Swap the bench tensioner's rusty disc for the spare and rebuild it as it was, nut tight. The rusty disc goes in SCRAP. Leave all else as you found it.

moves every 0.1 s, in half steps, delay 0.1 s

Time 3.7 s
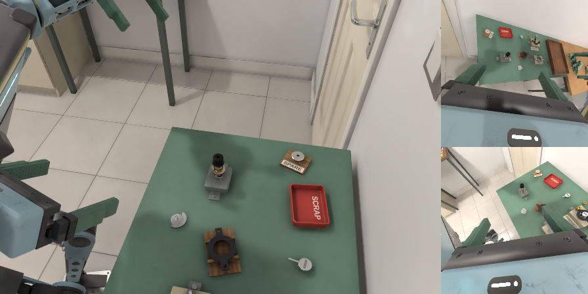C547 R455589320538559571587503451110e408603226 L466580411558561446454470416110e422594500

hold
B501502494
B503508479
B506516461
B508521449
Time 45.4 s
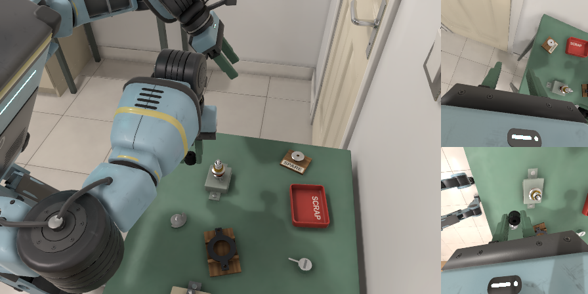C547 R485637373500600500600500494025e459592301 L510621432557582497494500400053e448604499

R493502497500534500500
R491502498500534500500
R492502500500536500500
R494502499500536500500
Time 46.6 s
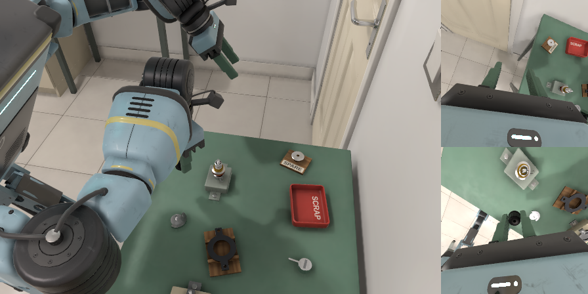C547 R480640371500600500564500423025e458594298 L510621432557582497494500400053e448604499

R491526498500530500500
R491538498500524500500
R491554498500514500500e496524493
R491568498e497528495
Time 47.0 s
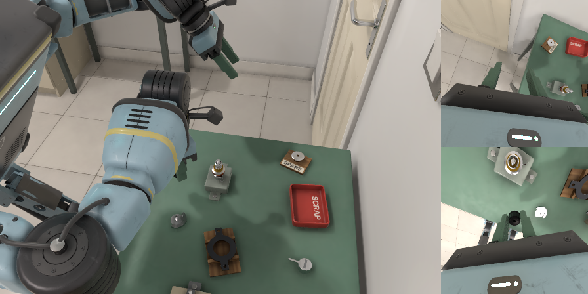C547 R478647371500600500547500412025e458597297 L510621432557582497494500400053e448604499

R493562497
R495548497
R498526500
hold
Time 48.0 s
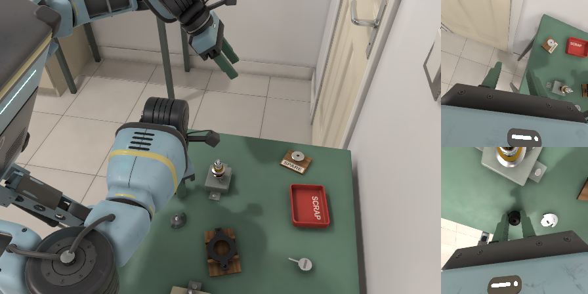C547 R477660370500600500546500411025e457604296 L510621432557582497494500400053e448604499

R500510500
R500510500
R500500500
hold
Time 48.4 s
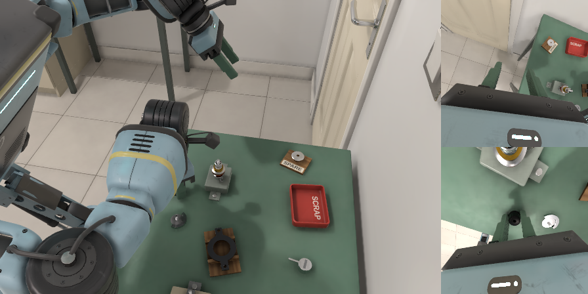C547 R477661370500600500546500411025e457604296 L509621432558582497494500400053e448604499

hold
hold
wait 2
R500500500500500500519
hold
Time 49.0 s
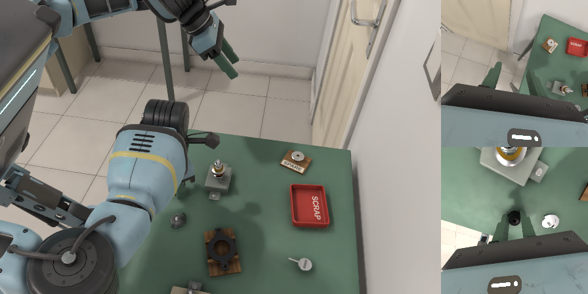C547 R477661370500600500546500411025e457604296 L510621432557582497494500400053e448604499

hold
hold
R500492500
R500476500
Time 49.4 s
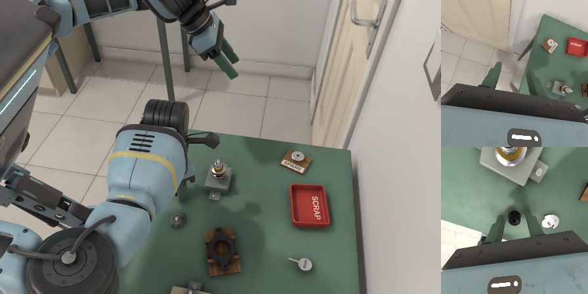C547 R477661370500600500546500411044e457604296 L510621432557582497494500400053e448604499

R507452503501500496500
R515428505506500489500
R524418509510500480500
R535422511513500473500
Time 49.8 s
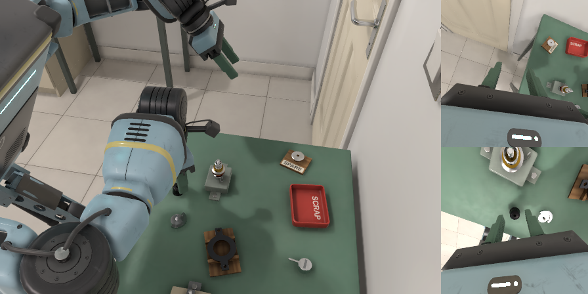C547 R478651371504600502546500411044e457599295 L510622432557582497494500400053e448604499

R544438514516500470500
R548458515516500470500
R550476516516500470500
R555486518516500468500
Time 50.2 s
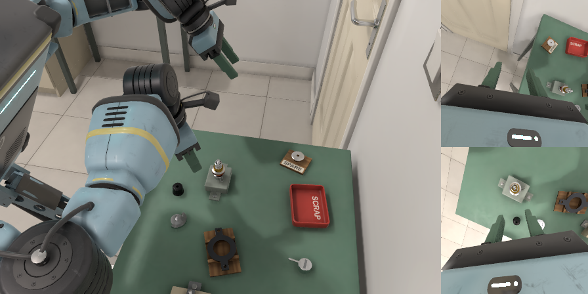C547 R487637374525596513546500411044e457593292 L510621432557582497494500400053e448604499

R555498518516500468500
R550510516516500470500
R537526511512500477500
R517542505506500489500
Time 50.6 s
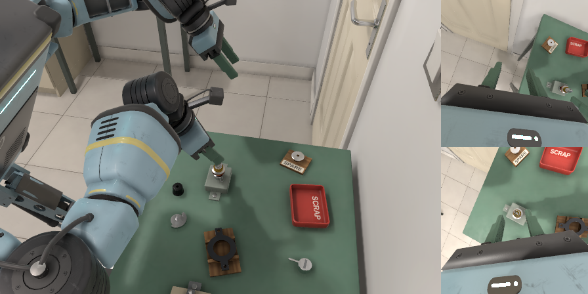C547 R499636378547585524546500411044e456596289 L510622432557582497494500400053e448604499

R507546503e497522496
R502542502
R500528500
R498514498
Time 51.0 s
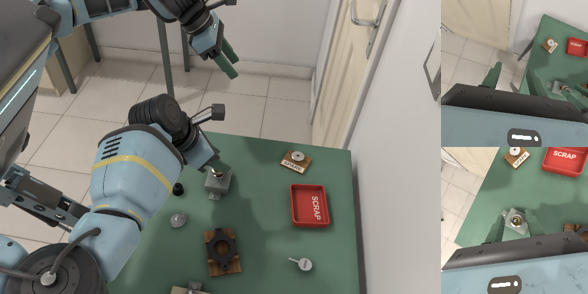C547 R501645378551582526546500411044e455602289 L510621432557582497494500400053e448604499

hold
R500500500
hold
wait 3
R500500500500500500482
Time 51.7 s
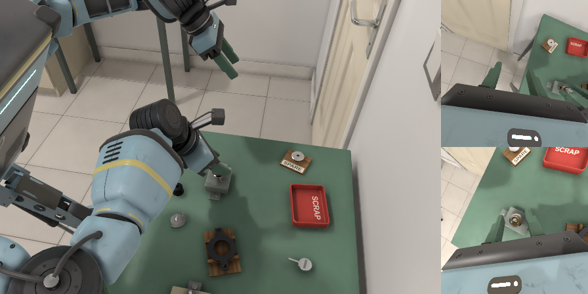C547 R501647378551582526546500411044e455603289 L510621432557582497494500400053e448604499

hold
hold
hold
hold
R500504500
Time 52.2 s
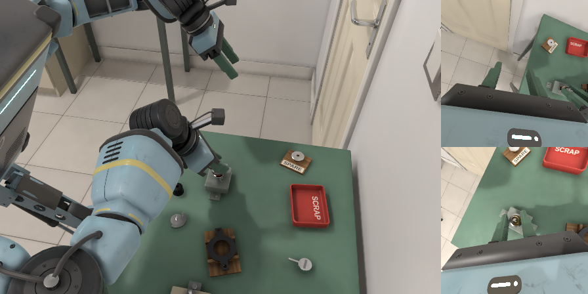C547 R501647378551582526546500411026e455603289 L510621432557582497494500400053e448604499

R500506500
R500506500
R500500500
hold
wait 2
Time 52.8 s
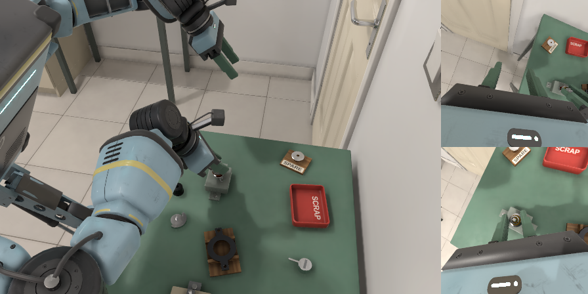C547 R501648378551582526546500411026e455603289 L510621432557582497494500400053e448604499

hold
hold
R500500500500500500510
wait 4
R500504500
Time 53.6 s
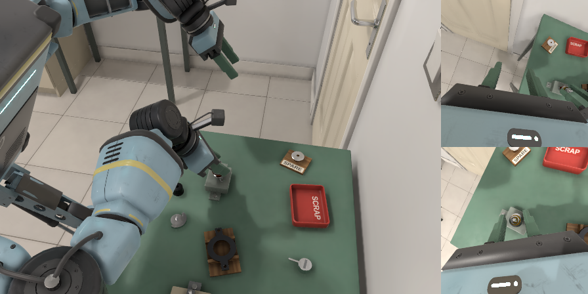C547 R501648378551582526546500411036e455603289 L510621432557582497494500400053e448604499

hold
R500504500
R500502500500500500464
R500500500
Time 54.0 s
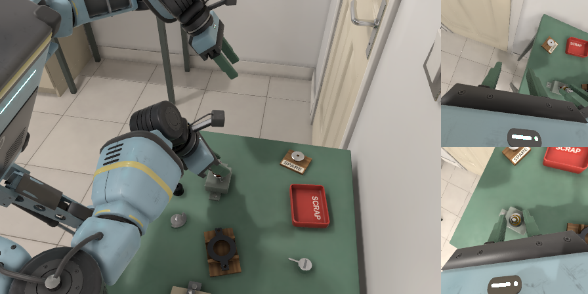C547 R501649378551582526546500411035e455604289 L510621432557582497494500400053e448604499

hold
hold
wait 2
R500490500
R500480500
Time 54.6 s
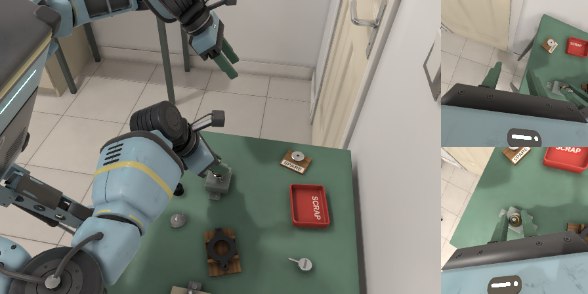C547 R501648378551582526546500411028e455604289 L510621432557582497494500400053e448604499

R500472500
R500470500
R500468500
R500470500
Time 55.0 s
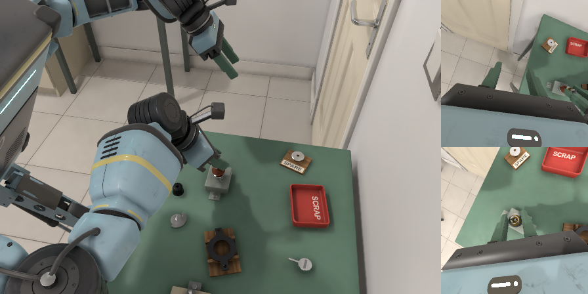C547 R501643378551582526546500411028e455601289 L510621432557582497494500400053e448604499

R500472500
R500476498 L500500498
R496486489 L497504484500504500500
R491496475 L495506466500508500500
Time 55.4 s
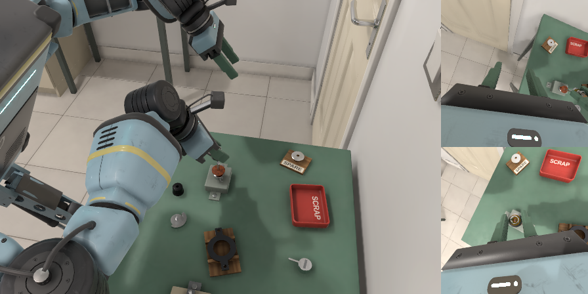C547 R501637378551582526546500411028e456598289 L510622432557582497494500400053e448604499

R483500458 L492512438500514500500
R478500443e479496445 L487516417500520500500
R474500434e470494433 L484518401500524500500
R472500430 L483518395500524500500
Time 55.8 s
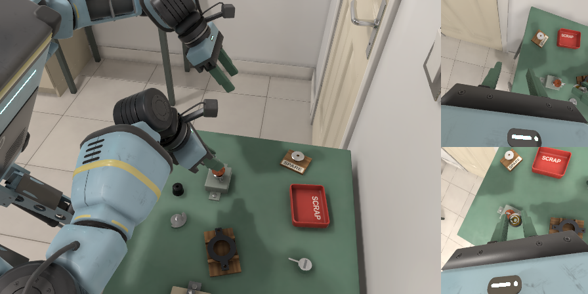C547 R498636370551582526546500411028e452597280 L508624419557582491484500401053e454606493

R472500432 L482520393500526500500
R476502440 L483522395500526500500
R483500455 L483520395500526500500
R488500470 L483522397500524500503
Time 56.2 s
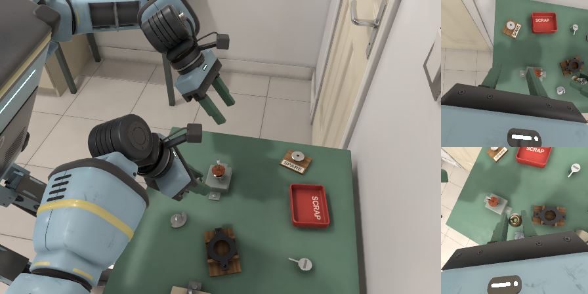C547 R492636355551582526546500411028e445598266 L504628396554582480465501406053e463610479

R493500487 L487532417498520500500
R499500496 L490544443498514500500
L494550471500508500500
L496550491
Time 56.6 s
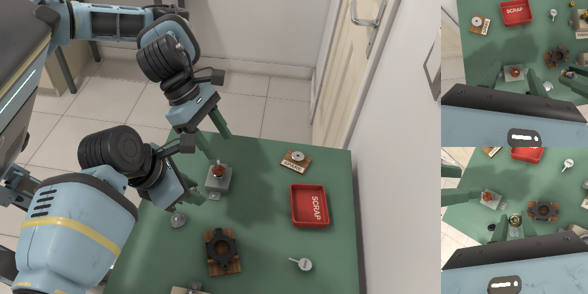C547 R490636351551582526546500411028e442598262 L501636378550582472452500413056e467614466

L498544500
L500536502
L500520502
L500506500
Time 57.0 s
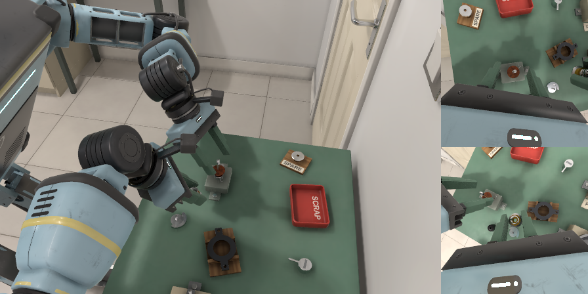C547 R490636351551582526546500411028e442598262 L501645377550582472450501413056e466619466

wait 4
L500500500
hold
hold
L500510498500500500489
L502520498500500500488
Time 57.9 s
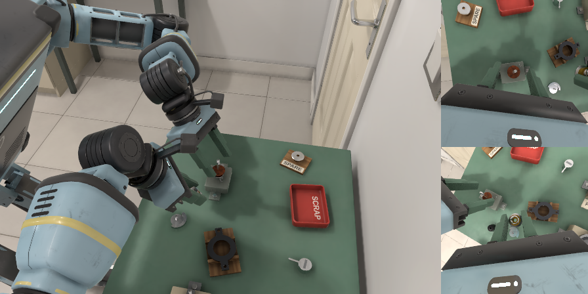C547 R490636351551582526546500411028e442598262 L501646377550582472450501413056e465619467

L502522498
L500518498
L498510500
hold
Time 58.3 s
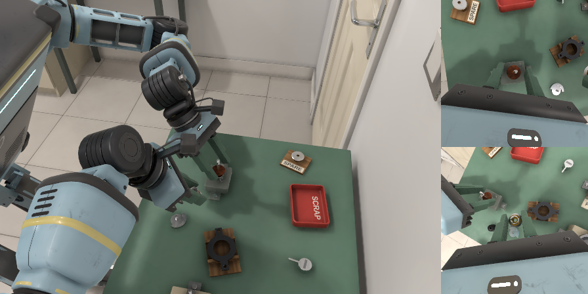C547 R490636351551582526546500411028e442598262 L501650376550582472450501413044e465621466

L500500500
L500500500498500500460
L500500500500500500460
L500500500500500500466
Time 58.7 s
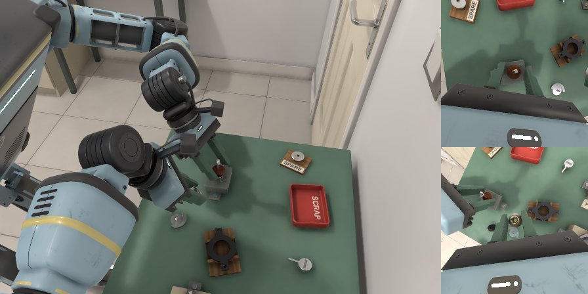C547 R490636351551582526546500411028e442598262 L501651376550582472450500413034e465622467

hold
hold
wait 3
L500488500
L500474500
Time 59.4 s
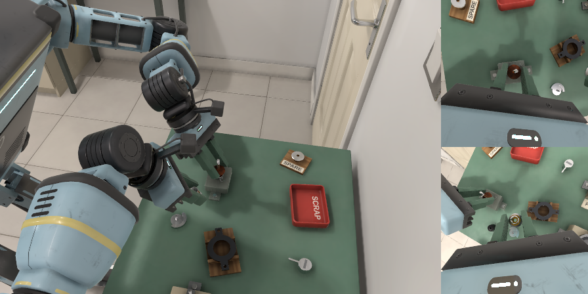C547 R490636351551582526546500411028e442598262 L501651376550582472450500413028e465622467

L500466500
L500466500
L502464500
L500464500
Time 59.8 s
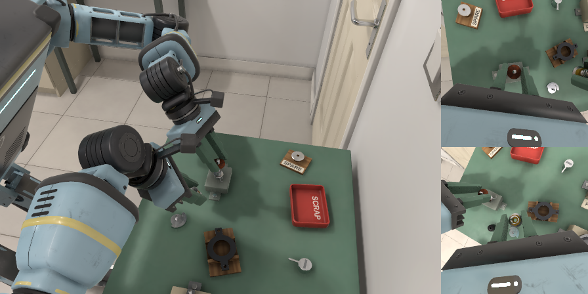C547 R490636351551582526546500411028e442598262 L501644376550582472450500413028e466618466

L500466500
L502472498
L515484495500496500500
L533496489500490500500
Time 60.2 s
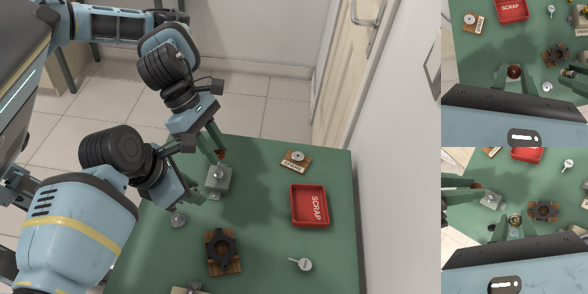C547 R490636351551582526546500411028e442598262 L501637376550582471450500413028e467615465

L557500480500484500500
L576500472500480498500
R500500500 L591500465500476498500
L599500464500474498500
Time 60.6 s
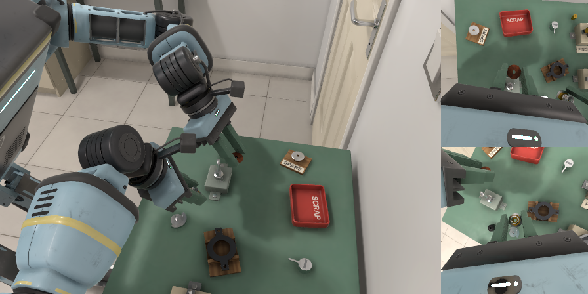C547 R490636351551582526546500411028e442598262 L513636372552582477460500408028e470613457

L601498465500474498500
L599500466500474498500
L591514467500476498500
L580528470500482498500
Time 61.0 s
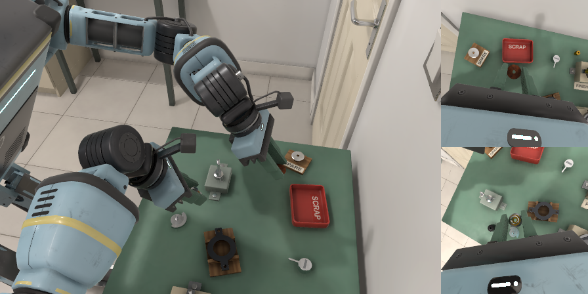C547 R490636351551582526546500411028e442598262 L534636364556582488479500402028e473609440

L563546477502490498500
L543556483
L529550490
L519536494
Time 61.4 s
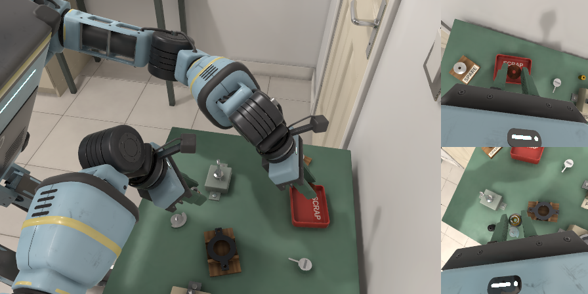C547 R490636351551582526546500411028e442598262 L548646359557582494488501401028e472609425

L509520496
hold
hold
hold
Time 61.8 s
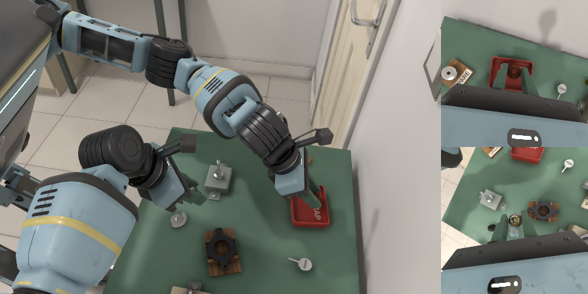C547 R490636351551582526546500411028e442598262 L551651358557582493487501401028e471611422

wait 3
L500502500
L500506500
L498510502
L496512503
L498512502
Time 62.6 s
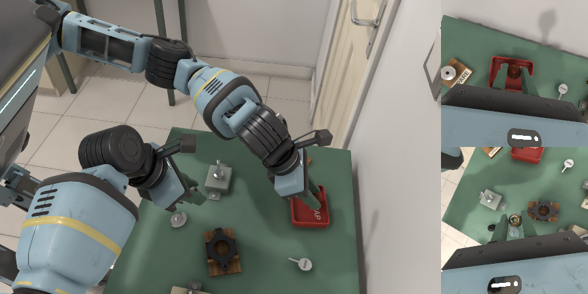C547 R490636351551582526546500411028e442598262 L551652358557582493488501401028e471611422

L498510500
L498510500
L498510502
L498510502
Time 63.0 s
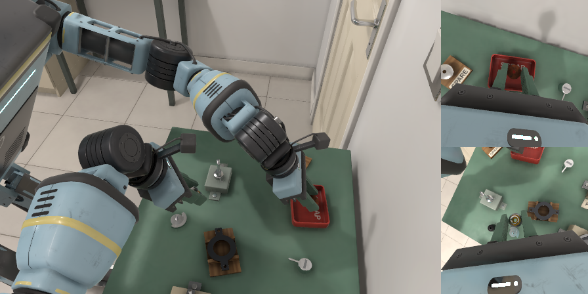C547 R490636351551582526546500411028e442598262 L550654358557582493488501401028e471613423

L500510500
L500510500
L500510500
L500510500
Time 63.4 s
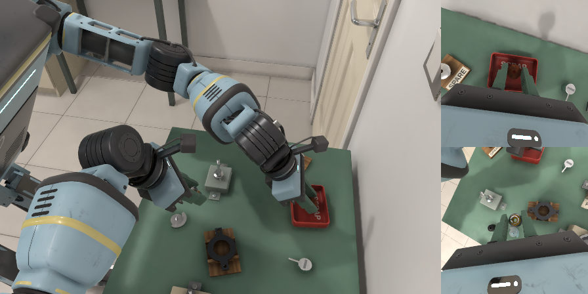C547 R490636351551582526546500411028e442598262 L550657359557582493488501401028e471614423

L500512500
L500512500
L500510500
L500500500
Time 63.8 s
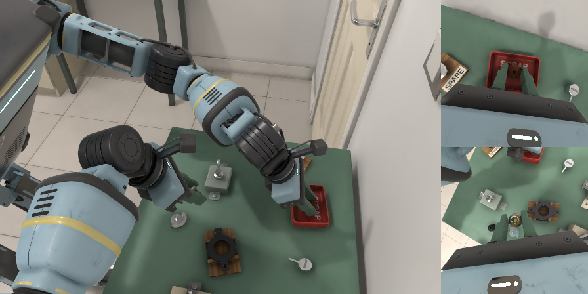C547 R490636351551582526546500411028e442598262 L550659359557582493488501401028e470615423

hold
hold
hold
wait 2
L500500500500500500510
